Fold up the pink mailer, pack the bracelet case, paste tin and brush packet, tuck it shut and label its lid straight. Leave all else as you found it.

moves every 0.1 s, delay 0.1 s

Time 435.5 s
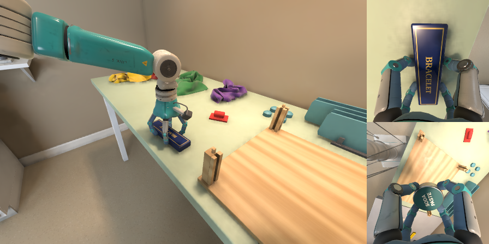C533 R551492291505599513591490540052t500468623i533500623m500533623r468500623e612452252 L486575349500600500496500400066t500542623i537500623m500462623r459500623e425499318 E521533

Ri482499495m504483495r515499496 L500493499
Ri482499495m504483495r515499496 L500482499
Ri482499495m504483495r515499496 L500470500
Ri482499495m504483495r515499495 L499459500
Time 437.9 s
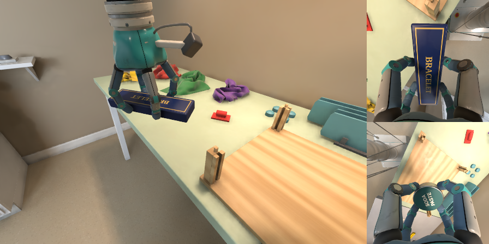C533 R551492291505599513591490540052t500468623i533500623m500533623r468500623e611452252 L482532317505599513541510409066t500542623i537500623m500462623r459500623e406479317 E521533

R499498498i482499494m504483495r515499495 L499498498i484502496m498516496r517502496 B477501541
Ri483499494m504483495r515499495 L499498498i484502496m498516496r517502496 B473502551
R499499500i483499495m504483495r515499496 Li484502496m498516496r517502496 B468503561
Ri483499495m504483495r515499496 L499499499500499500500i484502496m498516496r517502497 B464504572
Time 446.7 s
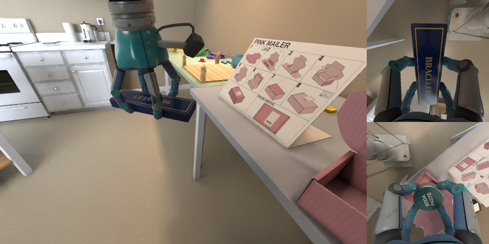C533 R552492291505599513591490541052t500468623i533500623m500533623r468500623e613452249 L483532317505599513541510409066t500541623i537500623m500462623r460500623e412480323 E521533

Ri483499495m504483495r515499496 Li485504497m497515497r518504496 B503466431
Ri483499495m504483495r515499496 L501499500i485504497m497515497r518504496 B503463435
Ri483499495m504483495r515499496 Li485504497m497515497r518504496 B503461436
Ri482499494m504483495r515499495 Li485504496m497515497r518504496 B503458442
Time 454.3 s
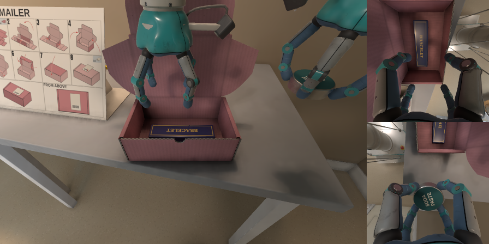C542 R549528305500599513570490571052t500468623i533500623m500533623r468500623e619471284 L489534311500600501571501429087t500550623i550500623m500450623r450500623e418482294 E498542

Ri482499494m504483495r515499496
Ri482499494m504483495r515499495
Ri482499494m504483495r515499495
Ri482499494m504483495r515499495
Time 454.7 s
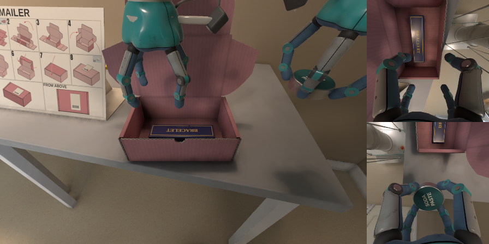C542 R549528305500599513570490571052t500468623i533500623m500533623r468500623e619471284 L488534310500600500571501429087t500550623i550500623m500450623r450500623e418482294 E498542

Ri482499494m504483495r515499495 L490497497501499500500
Ri483499495m504483495r515499496 L470494494503499500500
R492499501500501500500i483499495m504483495r515499496 L454492491505499500500
R480501504498501500500i482499494m504483495r515499495 L449492490505499500500
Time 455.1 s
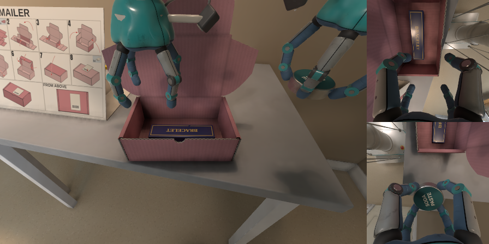C542 R548528305500599513570490570052t500468623i533500623m500533623r468500623e618471285 L479533308500600504571503430087t500550623i550500623m500450623r450500623e406481292 E498542

R466504508496500500500i482499494m504483495r515499496 L451492490505499500500
R454507511495500500500i482499494m504483495r515499495e455509528 L452493491505498500500
R446509513494500500500i482499494m504483495r515499495 L456493491504498500500
R443511514494500500500i482499494m504483495r515499495 L464494492503499500500
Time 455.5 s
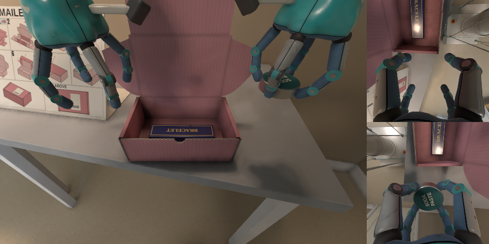C542 R532531309500600507571495570052t500468623i533500623m500533623r468500623e600475295 L458530305500599512573508432087t500550623i550500623m500450623r450500623e386477283 E498542

R452521516495500501500i483499495m504483495r515499496 L477495494502500500500
R466535518497500501500i483499495m504483495r515499496
R481546518i482499494m504483495r515499495 L499499499
R492552515500500500500i482499494m504483495r515499495 L501499500
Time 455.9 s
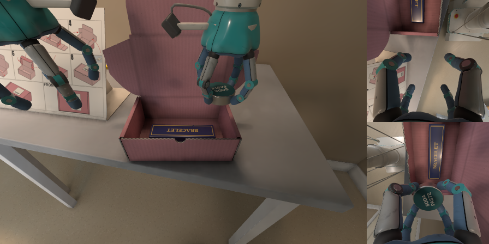C542 R514543317500600500571500571052t500468623i533500623m500533623r468500623e583484300 L450529303500599514573510432087t500550623i550500623m500450623r450500623e380476279 E498542

R499547509i482499494m504483495r515499495
R501534503i483499495m504483495r515499496
R500522500i483499495m504483495r515499496
R500518499500500501500i482499494m504483495r515499495
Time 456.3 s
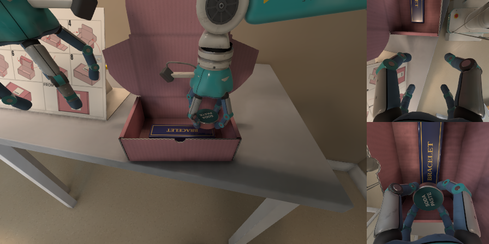C542 R513561320501600500571499571052t500468623i533500623m500533623r468500623e580492298 L450529303500599514573510433087t500550623i550500623m500450623r450500623e380476279 E498542

R500513499t500506498i491499498m502491498r508499498
Rt500501500i499500500m500499500r501500500
Rt500498500i501500500m500501500r499500500
R500498500t500497500i503500500m500503500r497500500
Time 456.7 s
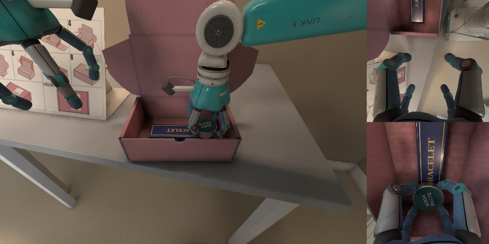C542 R513566320500600500571500571054t500467623i534500623m500534623r467500623e579494297 L450529303500599514573510433087t500550623i550500623m500450623r450500623e380476279 E498542

Rt500496500i503500500m500504500r496500500
Rt500492500i508500500m500508500r492500500
Rm500506500
Ri505500500
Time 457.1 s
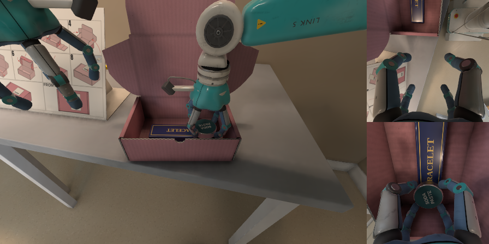C542 R513566320500600500571500571065t500461623i539500623m500540623r461500623e579494297 L450529303500599514573510433087t500550623i550500623m500450623r450500623e381476279 E498542

hold
Rt500499500
hold
hold
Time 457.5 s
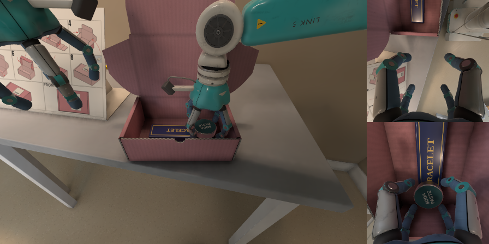C542 R513566320500600500571500571071t500458623i542500623m500542623r458500623e579494297 L450529303500599514573510433087t500550623i550500623m500450623r450500623e381476279 E498542

R500492499
R500480498
R501467498
R501456497
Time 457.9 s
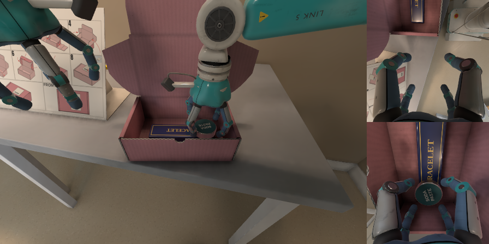C542 R513560320500600500571500571071t500458623i542500623m500542623r458500623e581490298 L450529303500599514573510433087t500550623i550500623m500450623r450500623e381476279 E498542

R503450495
R508451490
R517459483
R527468475
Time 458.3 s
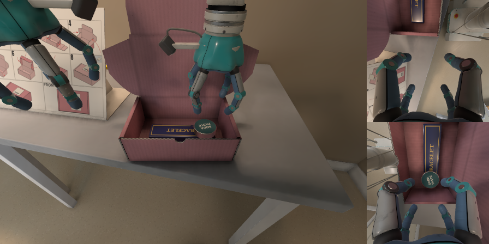C542 R516540317499600500571500571071t500458623i542500623m500542623r458500623e587480299 L450529303500599514573510433087t500550623i550500623m500450623r450500623e381476279 E498542

R525470476501499499500
R513463486502499499500
R503456494503499500500
R501454496504499500500
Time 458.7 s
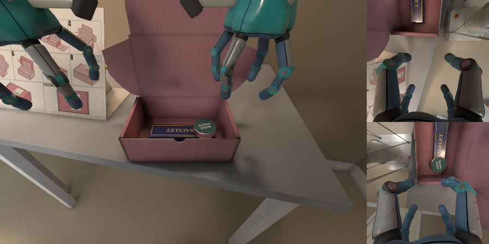C542 R523526310500600503570498571071t500458623i542500623m500542623r458500623e595471298 L450529303500599514573510433087t500550623i550500623m500450623r450500623e380476279 E498542

R501453496504499500500
R501453496504499500500
R501454496504499500500
R500456496504499500500
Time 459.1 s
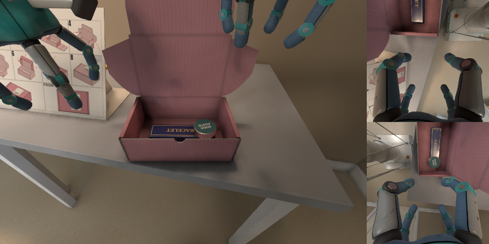C542 R524506308499600509569494572071t500458623i542500623m500542623r458500623e595460297 L450529303500599514573510433087t500550623i550500623m500450623r450500623e381476279 E498542

R501460496504499499500
R501467496503499499500
R500478497e500483497
R500490499e500490498
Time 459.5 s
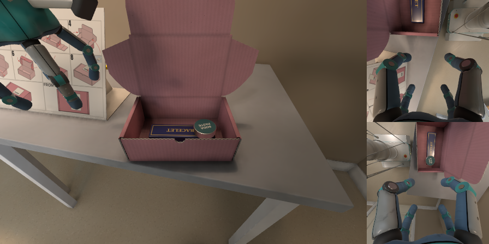C542 R524490307500599514568490573071t500458623i542500623m500542623r458500623e595450296 L450529303500599514573510433087t500550623i550500623m500450623r450500623e381476279 E498542

Re501497499 Le501504500
hold
hold
hold
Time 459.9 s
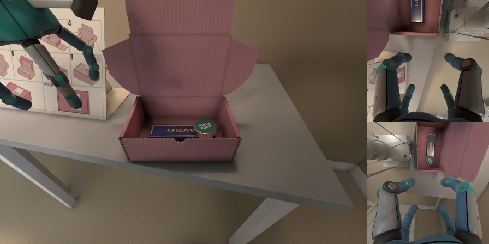C542 R524489307500599513568490573071t500458623i542500623m500542623r458500623e595449296 L450529303500599514573510433087t500550623i550500623m500450623r450500623e381477279 E498542

R499499499 B500499502
B500499508
B500499518
R500498498 B500500529
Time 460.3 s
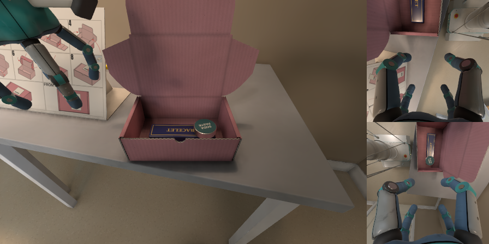C542 R524489307500599513568490573071t500458623i542500623m500542623r458500623e594449297 L450529303500599514573510433087t500550623i550500623m500450623r450500623e380477277 E498542

L499498498 B500501539
R499499499 B500502546
L499499500 B500503553
L499500500 B500505560
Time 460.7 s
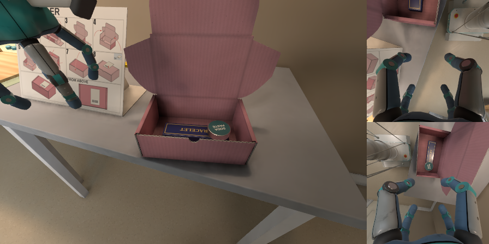C542 R524489307500599514568490573071t500458623i542500623m500542623r458500623e593450299 L450528303500599514573510433087t500550623i550500623m500450623r450500623e379477276 E498542

B501507566
B501509570
R499499500 B501511573
B500513576
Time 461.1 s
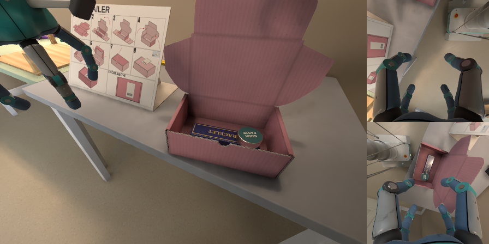C542 R524489307500599514568490573071t500458623i542500623m500542623r458500623e592450299 L450529303500599514573510433087t500550623i550500623m500450623r450500623e378477275 E498542

B501516577
L500498499 B502519581
L498499500500499500500 B502521578
R499499501 B502523571
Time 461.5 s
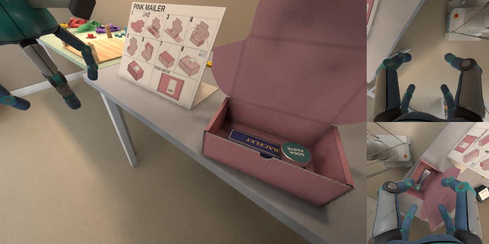C542 R523489307500599514568490573071t500458623i542500623m500542623r458500623e592450299 L450529303500599514573510433087t500550623i550500623m500450623r450500623e379477275 E498542

B502526568
B502529563
B501531558
B501533553
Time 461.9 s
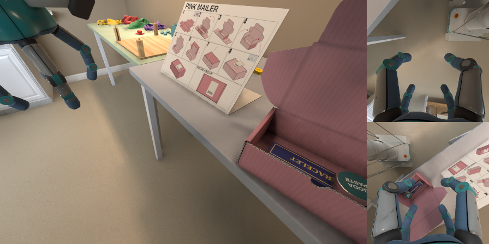C542 R523489307500599514568490573071t500458623i542500623m500542623r458500623e592449299 L450529303500599514574510433087t500550623i550500623m500450623r450500623e379477276 E498542

L501499500 B500536546
B500538536
B499540529
B499541522
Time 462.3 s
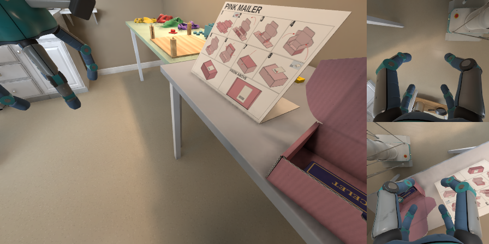C542 R523489307500599513568490573071t500458623i542500623m500542623r458500623e593449297 L450529303499599514574510433087t500550623i550500623m500450623r450500623e380477278 E498542

L501498499500501500500 B498543515
B497544507
R501498498 B499544501
B506544502
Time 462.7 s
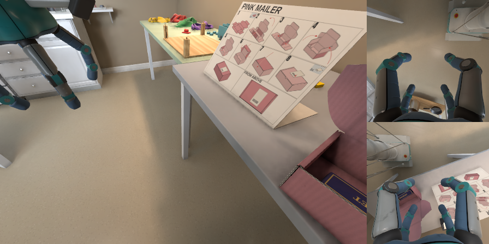C542 R523489307500599513568490573071t500458623i542500623m500542623r458500623e593449298 L450529303500599514573510432087t500550623i550500623m500450623r450500623e379477277 E498542

L499500501 B518545490
R500501504500500500500 B530544482
R502501504 B541543480
B549542479
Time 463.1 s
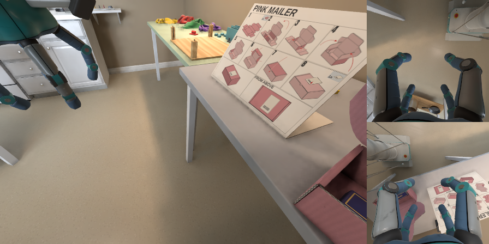C542 R524489307500599514568490573071t500458623i542500623m500542623r458500623e594449299 L450529303500599514573510433087t500550623i550500623m500450623r450500623e380477281 E498542

B555541478
B559540478
B560539478
B559538478
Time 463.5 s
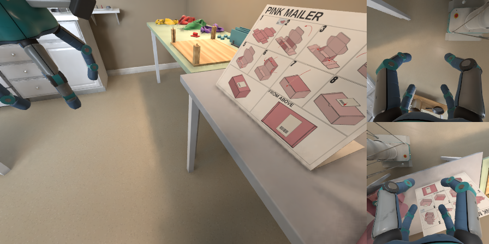C542 R524489307500599514568490573071t500458623i542500623m500542623r458500623e594449300 L450529303500599514573510433087t500550623i550500623m500450623r450500623e380477282 E498542

B555537477
B548536477
B539536477
B527535477
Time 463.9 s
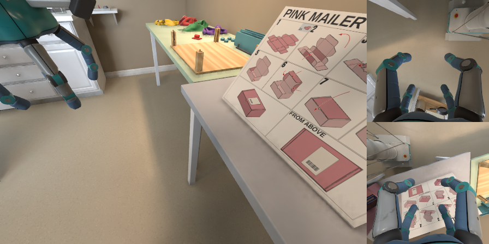C542 R524489307500599514568490573071t500458623i542500623m500542623r458500623e594449298 L450529303500599514573510432087t500550623i550500623m500450623r450500623e380477280 E498542

B514535476
B507535479
B513535490
B525535504
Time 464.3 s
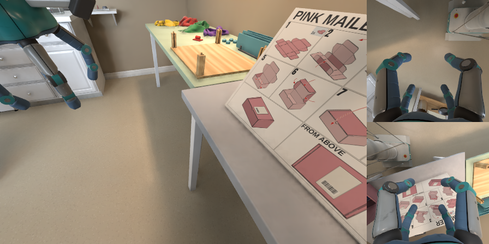C542 R524489307500599514568490573071t500458623i542500623m500542623r458500623e593449299 L450528303500599514573510433087t500550623i550500623m500450623r450500623e379477279 E498542

B532534512
B528533509
B515534497
hold
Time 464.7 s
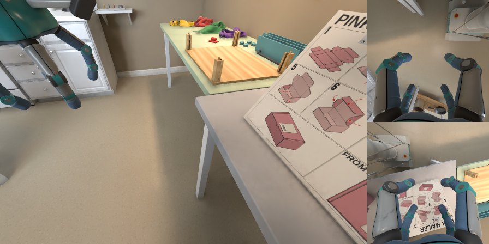C542 R524490307500599513568491573071t500458623i542500623m500542623r458500623e595449295 L450529303500599513573509432087t500550623i550500623m500450623r450500623e380476278 E498542

hold
hold
hold
hold
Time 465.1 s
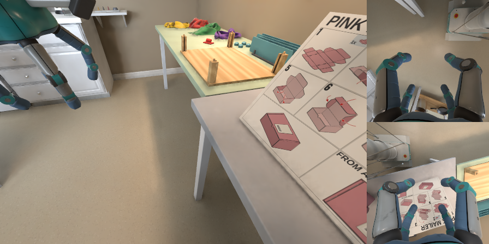C542 R524489307500599514568490573071t500458623i542500623m500542623r458500623e594449296 L450529303500599514573510433087t500550623i550500623m500450623r450500623e380477278 E498542

hold
R518498499500506501500t500498500i502500500m500502500r498500500 B500500500
R536498501499512502500t500491500i509500500m500509500r491500500
R553499504497517502500t500492500
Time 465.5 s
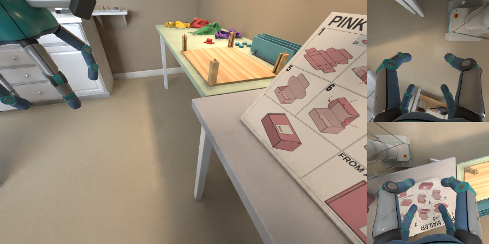C542 R529489307500599514572491569073t500457623i543500623m500543623r457500623e602450294 L450529303500599514573510432087t500550623i550500623m500450623r450500623e380477278 E498542

R558497502497520502500 L499498497
R560495499498521502500
R563497502497521502500
R564499504497522501500 L501500502
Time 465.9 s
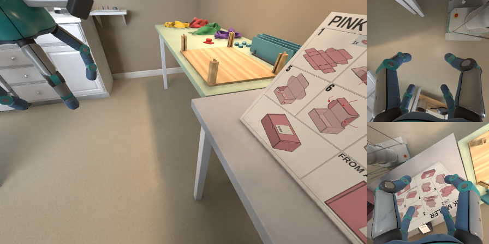C542 R553488309499600510589496545087t500450623i550500623m500551623r450500623e623451279 L450528303500599514573510433087t500550623i550500623m500450623r450500623e380477278 E498542

R563498503497522501500
R562497501497521501500e530494454
R563497501498521501500e524492455 L501498498
R563499502498521501500e518493459
